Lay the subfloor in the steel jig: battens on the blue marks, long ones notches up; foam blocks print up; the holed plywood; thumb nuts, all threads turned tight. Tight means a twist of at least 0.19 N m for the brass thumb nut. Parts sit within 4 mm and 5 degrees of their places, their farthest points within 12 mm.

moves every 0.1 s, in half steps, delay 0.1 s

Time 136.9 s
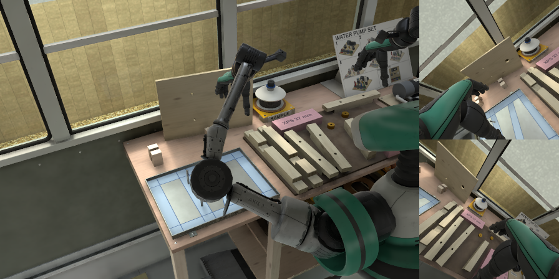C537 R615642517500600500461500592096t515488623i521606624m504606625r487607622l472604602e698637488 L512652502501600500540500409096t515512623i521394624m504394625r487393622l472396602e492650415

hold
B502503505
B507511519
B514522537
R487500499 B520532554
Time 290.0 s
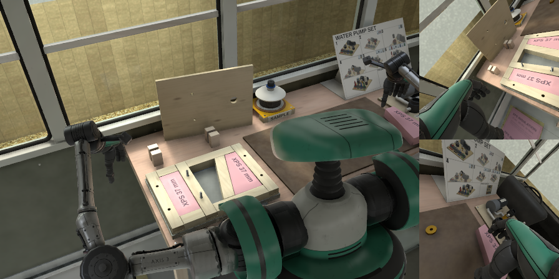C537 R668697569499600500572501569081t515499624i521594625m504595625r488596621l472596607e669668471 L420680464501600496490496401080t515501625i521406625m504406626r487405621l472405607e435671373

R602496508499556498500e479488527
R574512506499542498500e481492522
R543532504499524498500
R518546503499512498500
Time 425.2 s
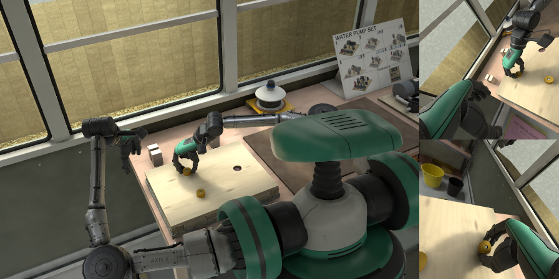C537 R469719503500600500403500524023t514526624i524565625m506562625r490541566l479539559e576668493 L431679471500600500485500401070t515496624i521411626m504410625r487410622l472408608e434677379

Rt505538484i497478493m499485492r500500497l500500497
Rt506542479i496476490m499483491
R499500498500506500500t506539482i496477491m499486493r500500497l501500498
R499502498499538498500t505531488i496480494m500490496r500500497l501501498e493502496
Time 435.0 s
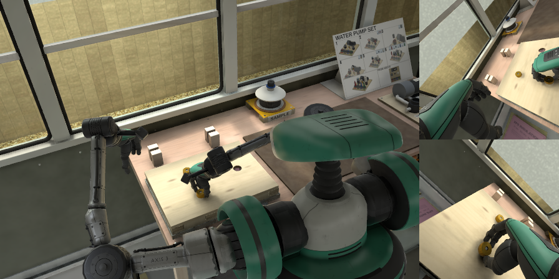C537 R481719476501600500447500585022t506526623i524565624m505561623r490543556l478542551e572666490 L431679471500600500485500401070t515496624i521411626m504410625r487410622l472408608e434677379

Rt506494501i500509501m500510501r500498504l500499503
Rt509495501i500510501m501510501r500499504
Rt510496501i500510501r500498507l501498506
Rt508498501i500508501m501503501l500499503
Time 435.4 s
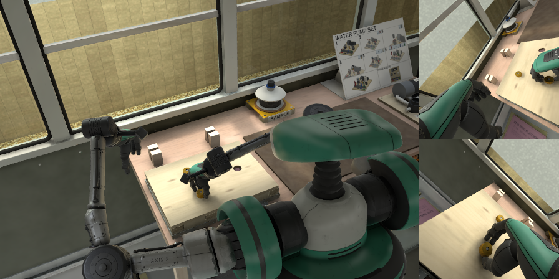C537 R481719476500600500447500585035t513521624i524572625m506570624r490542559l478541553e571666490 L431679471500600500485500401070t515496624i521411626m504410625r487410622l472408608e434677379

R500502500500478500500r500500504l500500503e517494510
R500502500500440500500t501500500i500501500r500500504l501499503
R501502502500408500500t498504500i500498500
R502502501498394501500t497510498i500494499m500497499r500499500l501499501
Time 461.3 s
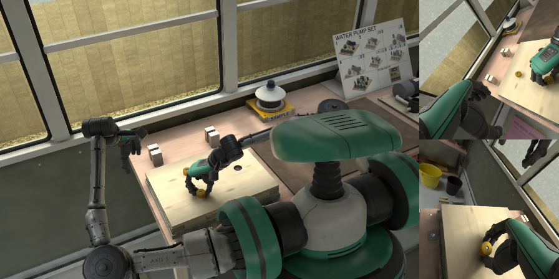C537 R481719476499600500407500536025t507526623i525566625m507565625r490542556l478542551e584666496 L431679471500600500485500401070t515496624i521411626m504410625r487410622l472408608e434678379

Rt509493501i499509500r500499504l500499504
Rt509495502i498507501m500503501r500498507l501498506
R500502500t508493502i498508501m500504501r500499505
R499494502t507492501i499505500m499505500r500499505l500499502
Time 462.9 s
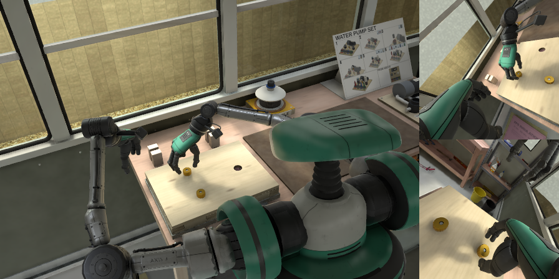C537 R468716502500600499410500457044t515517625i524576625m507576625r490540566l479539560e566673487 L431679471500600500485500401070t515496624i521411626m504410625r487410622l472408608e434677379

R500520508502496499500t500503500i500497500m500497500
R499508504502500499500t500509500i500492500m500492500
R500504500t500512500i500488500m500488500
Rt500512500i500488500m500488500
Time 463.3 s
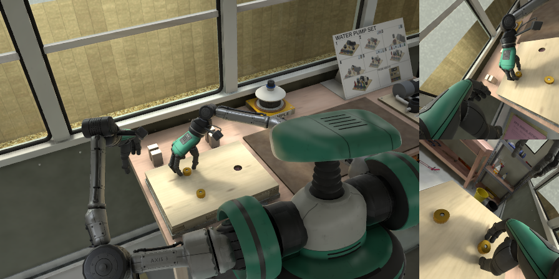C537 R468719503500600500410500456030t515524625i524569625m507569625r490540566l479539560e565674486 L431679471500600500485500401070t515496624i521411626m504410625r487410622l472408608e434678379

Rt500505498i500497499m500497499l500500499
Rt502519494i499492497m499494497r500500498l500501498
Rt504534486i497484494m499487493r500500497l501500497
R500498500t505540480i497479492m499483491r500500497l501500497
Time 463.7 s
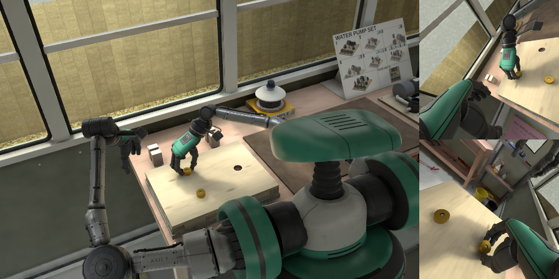C537 R468719503500600500410500456020t515529624i524567625m506562624r490540565l479539558e566674487 L431679471500600500485500401070t515496624i521411626m504410625r487410622l472408608e434678379

R500498500500506500500t505539480i497477491r500500497l501500497
R498498501500532500500t504534485i497478493m499486494r500500497
R499498498500558500500t504532486i496479493m499487495r500500497l500500498
R499498498501548502500t506535484i495478492r500500497l500500498
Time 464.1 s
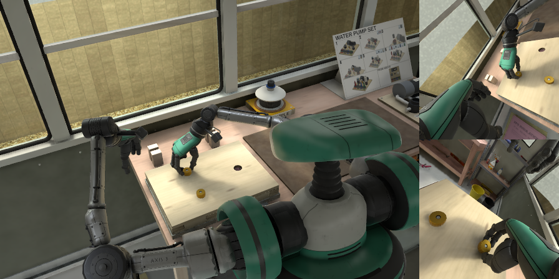C537 R469719503501600500403501474018t513530624i525566625m505560623r490540561l479539555e571673490 L431679471500600500485500401070t515496624i521411626m504410625r487410622l472408608e434678379

R498498499499524502500l500501498
Rt507531487i497481493m501491496r500501497l500501498
Rt506529489i497482494m501492497l500501498
R498498499t506528489m501493497
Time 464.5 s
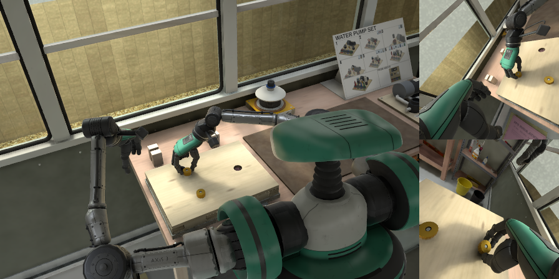C537 R469719503500600500401500485018t513530624i524566625m505560624r490541558l479540552e573672492 L431679471500600500485500401070t515496624i521411626m504410625r487410622l472408608e434678379

Rt506527489i497483494r500501499l500501499
Rt506526490i497484495m500494497l500501499
R498498499499516498500t505525491
R498500499499546498500i497484495m500495498r499501499
R498498499500554500500e514476506
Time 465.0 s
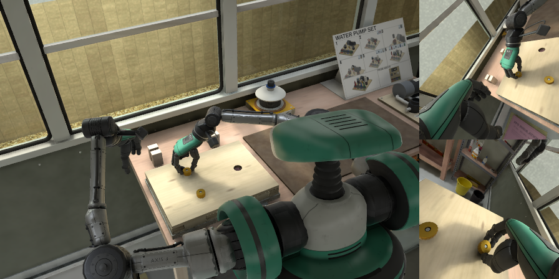C537 R469719503501600500400501492019t514529624i524566625m505560623r490542557l478541551e574670492 L431679471500600500485500401070t515496624i521411626m504410625r487410622l472408608e434678379

R498498499501534502500t506527490r500501499
hold
hold
hold
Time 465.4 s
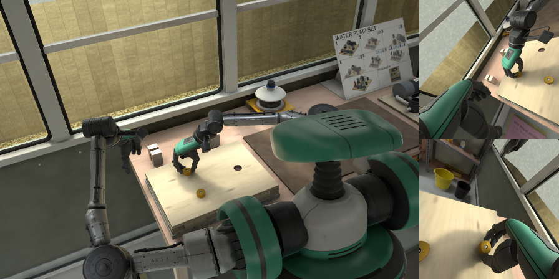C537 R469719503500600500401500512019t512529624i524565625m505560624r490542556l478542551e576668493 L431679471500600500485500401070t515496624i521411626m504410625r487410622l472408608e434678379

R498500499500530500500e498502501
R498500499500556500500t508526491e496504499
R496500499500550500500
hold
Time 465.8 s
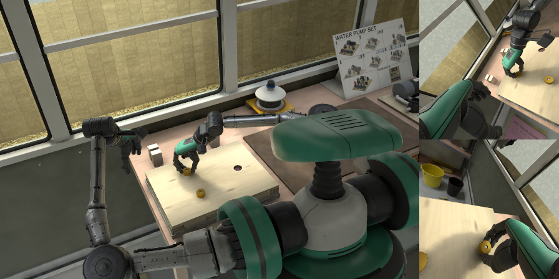C537 R469719503500600500406500535019t512529624i524565625m505560624r490542556l478542551e576669493 L431678471500600500485500401070t515496624i521411626m504410625r487410622l472408608e434678379

hold
hold
R498500499500530500500t511526491i497487496
R498500499500554500500e483504490
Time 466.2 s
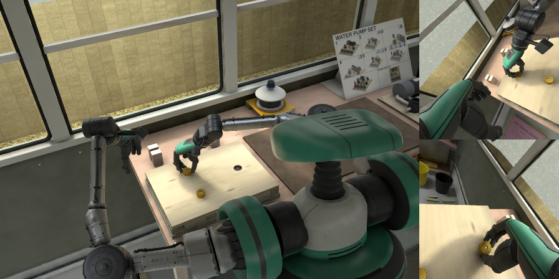C537 R469719503500600500410500544019t511529624i524564625m505560624r490542556l478542551e575668492 L432678471500600500485500401070t515496624i521411626m504410625r487410622l472408608e434678379

R496500499500546500500
Rt513525491m501495498
hold
Rt515525491
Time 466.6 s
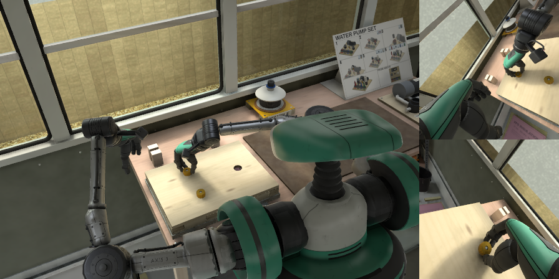C537 R469719503500600500420500561019t509529624i523564625m506561624r490542556l478542551e573669491 L432678471500600500485500401070t515496624i521411626m504410625r487410622l472408608e434678379

Rt515525491m500495498
R496500499500514500500t516525491
R498500499500534500500
R495500497500538500500
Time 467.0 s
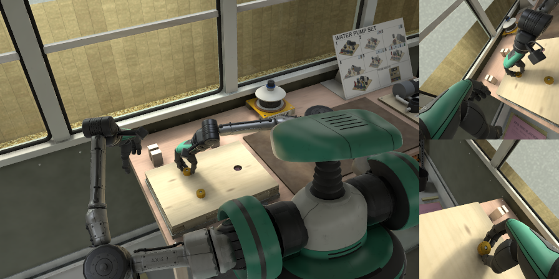C537 R469719504500600500429500571017t511529624i523564625m506559623r490542556l478542551e572668491 L432678471500600500485500401070t515496624i521411626m504410625r487410622l472408608e434678379

R492500494500524500500i499487495m500498499
Rt516525491
hold
hold
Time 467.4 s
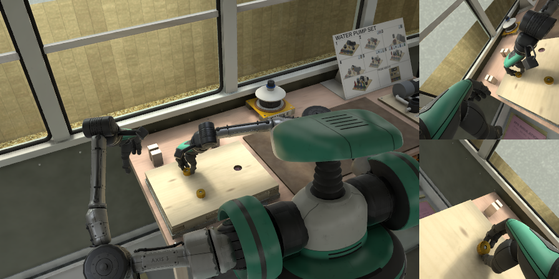C537 R469719504500600500434500575017t510529624i524564625m506558623r490542556l478542551e570668489 L432678471500600500485500401070t515496624i521411626m504410625r487410622l472408608e434678379

R492500494500520500500t517527490i497486495
R492500494500536500500
R492500494500530500500
R490500495
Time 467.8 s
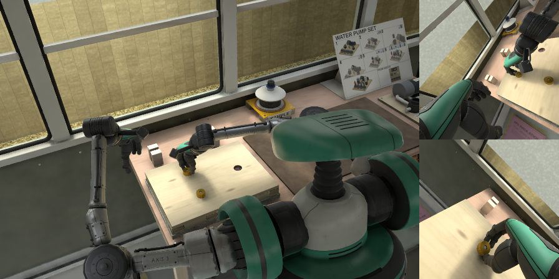C537 R469719504501600500447500585016t509530623i523564625m506559623r490542556l478542551e567667487 L432678471500600500485500401070t515496624i521411626m504410625r487410622l472408608e434678379

hold
hold
hold
Rt511513497i499493498m500499500
Rt501500500i500500501m500499500
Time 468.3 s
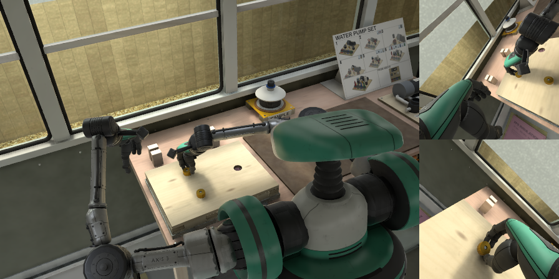C537 R469719504501600500447500585016t508530623i523563625m506559623r490542556l478542551e567667487 L432678471500600500485500401070t515496624i521411626m504410625r487410622l472408608e434678379

Rt500499500i500501500m500501500
Rt502499500i500502500m500502500
Rt503499500i500503500m500503500
Rt504498500i500504500m500503500
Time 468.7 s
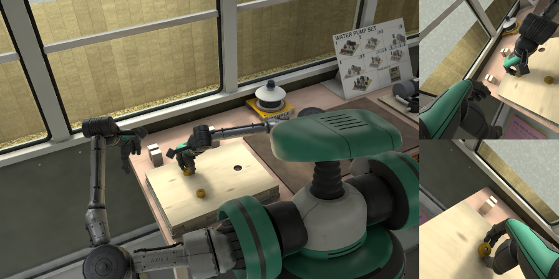C537 R468719504500600500448500585022t505526623i523565625m506561623r490542556l478542551e567667487 L431679471500600500485500401070t515496624i521411626m504410625r487410622l472408608e434678379

Rt507494501i500507500m500510501r500500503l500499503
Rt511494501i500505500m500512502r500499504
R499500498500502500500t511496501m500509502r500497504l501498506
Rt505499500i501501500m500503501r500498505
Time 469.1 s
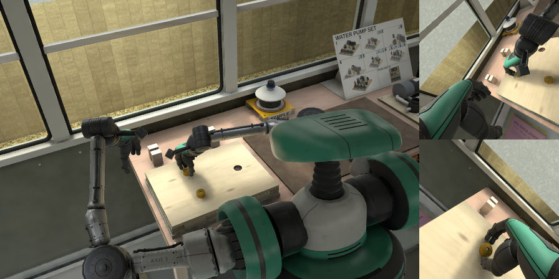C537 R468719503500600500448500585036t515520624i523571625m506572625r490541560l478540554e566667487 L431679471500600500485500401070t515496624i521411626m504410625r487410622l472408608e434678379

R502500499500478500500t500501500r500500504l500500503
R500500500500438500500r500500504l500500502
R502498501500408500500t499501500l500500502e552518535
R503496503500396500500r500500502
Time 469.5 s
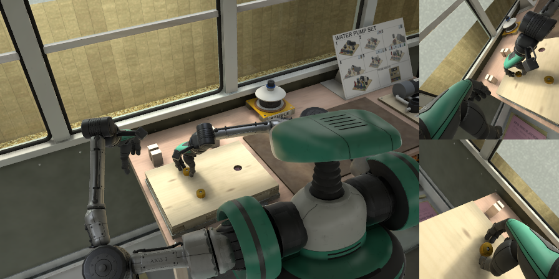C537 R468719503501600500422501562036t515521624i524572625m506572625r490540565l478539558e572669491 L431679471501600500485500401070t515496624i521411626m504410625r487410622l472408608e434678379

R501498502501396502500e526526517
R499500502499400502500e506524505
R499498502499416502500t500504500i500497500m500496500
R500496500499450502500t500510500i500491500m500490500
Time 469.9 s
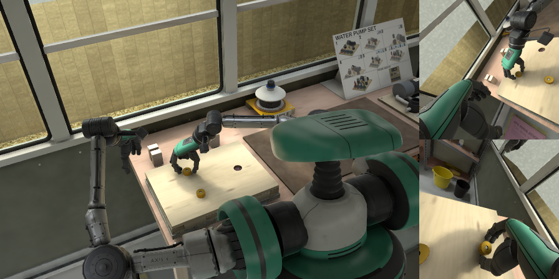C537 R468719503500600500400500495032t515523624i524570625m506570625r490540566l478539559e574674492 L431679471500600500485500401070t515496624i521411626m504410625r487410622l472408608e434677379

Rt500503500i500499500m500499500
Rt501514497i499495499m500495498r500500499l501500499
Rt503529489i498489496m499490494r500500497l500500497
Rt505541480i497481493m499481491l501500497
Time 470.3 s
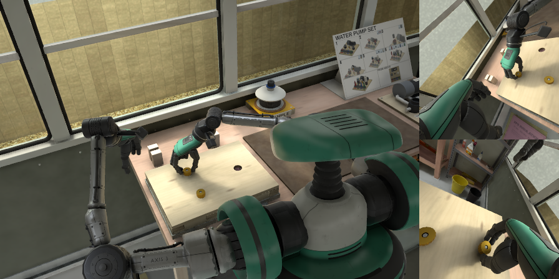C537 R469719503500600500400500492020t515529623i523567625m506563623r490540564l479539557e574675492 L431679471500600500485500401070t515496624i521411626m504410625r487410622l472408608e434677379

R498498499500514500500i498481493m499486493r500500497
R496498499500550500500t506540480i497478492m500485494r500500497l501501498
R496498499500568500500l500500498
R496498499501548502500m500485494r500500497l500500498e507468502
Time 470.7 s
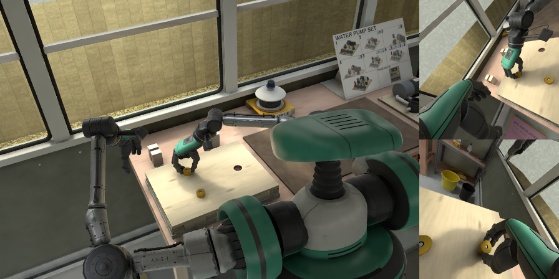C537 R469719503500600500403500523018t509530623i524565624m506562623r491540560l479540555e576672493 L432678471500600500485500401070t515496624i521411626m504410625r487410622l472408608e434677379

Rt511539481i497481493r499500497l500500498
R497498503500504500500t514537483i497482494m499486494l500501498
Rt514535484i498484495m499488495r500501498l500501498
Rt512530488i498487496m499490496
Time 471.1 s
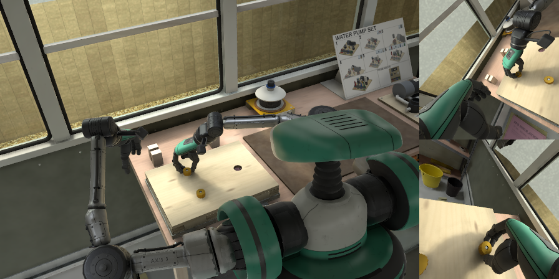C537 R469719503500600500403500525018t508530623i524564625m506562623r490540558l478541552e576670493 L431678471500600500485500401070t515496624i521411626m504410625r487410622l472408608e434678379

Rt505513496i499494498m500496498l501500500
Rt499500500i499500500m501500500r500499501l500499501
Rt500499500i499501500m501501500
Rt500499500i499503500m500502500
R500500500t500500499m500503500
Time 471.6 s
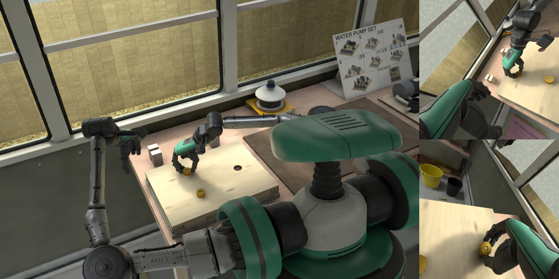C537 R468719503500600500403500526023t508526624i524565625m507562623r490540558l478540553e576670493 L431679471500600500485500401070t515496624i521411626m504410625r487410622l472408608e434678379

Rt500497499i500505500m500505500
Rt504494500i500506500m500506501r500500503l501499502
Rt506495501i500504501m500505502r500500504l501498503
Rt506498501m500504501r500499503l500500505
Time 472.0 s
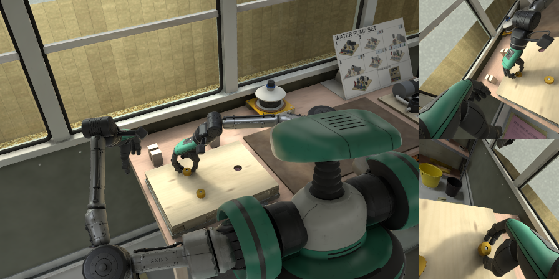C537 R468719503500600500403500526033t510522623i524571625m506568624r490540560l479539554e576670493 L431679471500600500485500401070t515496624i521411626m504410625r487410622l472408608e434678379

Rt503498501i500502501m500505501r500500502
R502492499t502497501i500504500m500506501r500500502l500501503
R503484495500498500500i500504500
R506474486500490500500m500503500r500500502
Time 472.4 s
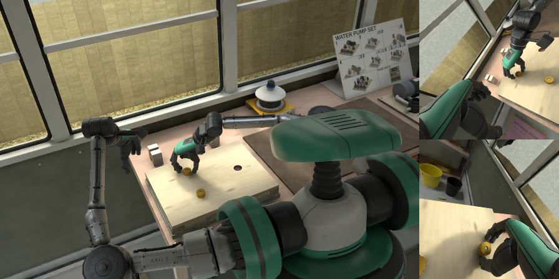C537 R468718503500600500403500526042t515518625i524575626m506575626r491540564l478539559e576669493 L431679471500600500485500401070t515496624i521411626m504410625r487410622l472408608e434678379

R511472474500480500500t500499500l500500501
R522476454499466498500r500500502
R530486437499452498500
R534496424500442500500r499501501e522514512
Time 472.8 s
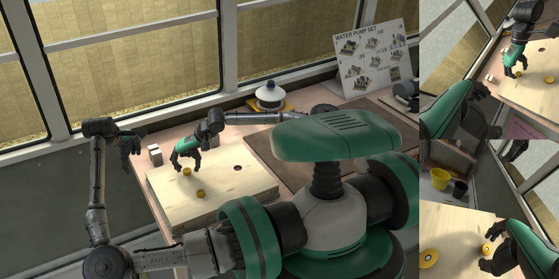C537 R472713495500600500400500504044t515517625i524576626m507576625r491539566l478539560e580670495 L431679471501600500485500401070t515496624i521411626m504410625r487410622l472408608e434678379

R537500419500438500500
R535504421500442500500
R531510433499448498500
R522518452498464499500
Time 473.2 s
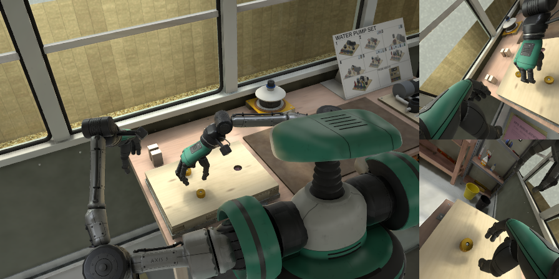C537 R478713481500600501405500469044t515517625i524576626m507576625r490540566l478539560e583674496 L431679471501600500485500401070t515496624i521411626m504410625r487410622l472408608e434678379

R511526474498478499500
R505526488
R503520495500496500500t500502500i500498500m500498500
R501510498t500508500i500492500m500493500
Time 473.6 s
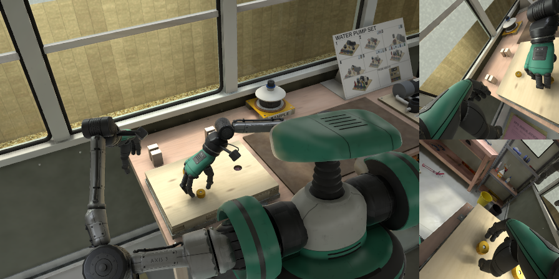C537 R480718476500600500410500456044t515517625i524576626m507576625r490540566l478539560e583677496 L431679471500600500485500401070t515496624i521411626m504410625r487410622l472408608e434678379

Rt500513500i500487500m500488500
R501500502t500512500i500488500m500488500
Rt500505500i500493500m500495500
Rt500499499i499499499m500495500
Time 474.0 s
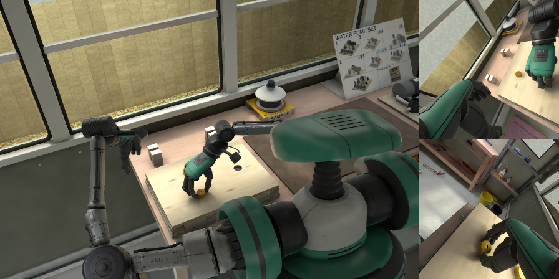C537 R481719476500600500410500456023t515527625i524566626m507564625r490540566l478539560e583678496 L431679471500600500485500401070t515496624i521411626m504410625r487410622l472408608e434678379

Rt501514496i498490497m499495498r500500499l501500499
Rt503529489i497483494m499488494r500500497l501500497
R500500500500502500500t505539483i497478492m499485492
R500500500500530500500t505537484i497478492r500500497e512478505
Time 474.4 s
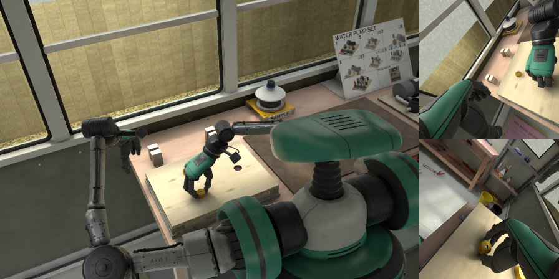C537 R481719476500600500410500456020t514529624i524566626m506561624r490540564l479539558e583678496 L431679471500600500485500401070t515496624i521411626m504410625r487410622l472408608e434678379

R500500500500560500500t504531488i497480493m500490495r500500497l501500498
R500500500500556500500t505525491i497484495m500493497l501501498
R500500500500530500500m500492497r500500497l501501498
Rt511525491r500501497l500500498
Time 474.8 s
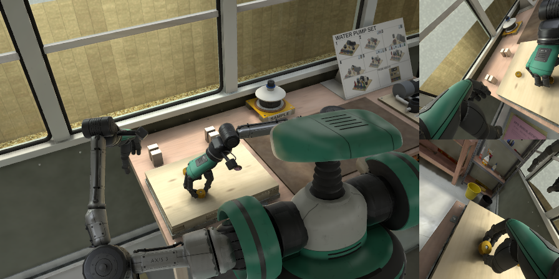C537 R481719476500600500401500485018t508530624i526564626m506562624r490540561l479540555e586672498 L431678470500600500485500401070t515496624i521411626m504410625r487410622l472408608e434678379

hold
Rt513524492r500501497l500500498
R499500502500506500500t513522493i496487496m499492497l500501498
R501500502500522500500t514521494r500501498
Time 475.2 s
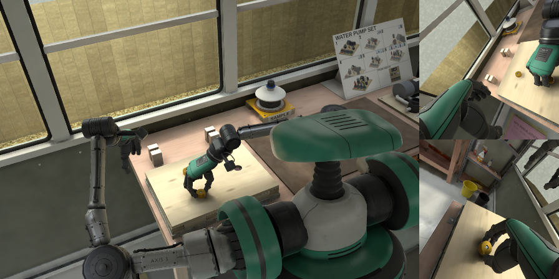C537 R481719476500600500401500487018t509529624i526564626m507562624r490541558l479540553e586672498 L431679471500600500485500401070t515496624i521411626m504410625r487410622l472408608e434678379

R501500502500530500500m499493497l500501499
Rt513520494m500497499r500501499l500501499
R499500496500508500500t513518495i497487496m500499500r500502499
hold
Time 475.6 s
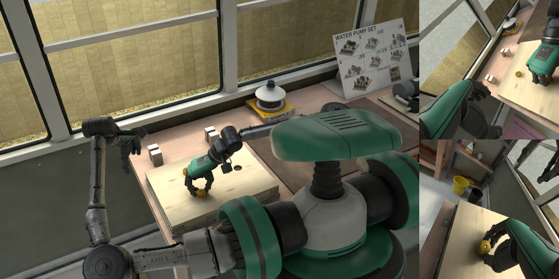C537 R481719476500600500400500501017t511530624i525565626m506559623r490542556l478542551e587670498 L431679471500600500485500401070t515496624i521411626m504410625r487410622l472408608e434678379

Ri496486496
R499500496499502498500t513517495m500499500
R499500496501524498500t513516495i497487496
R499502496501550498500i497488496m500500499
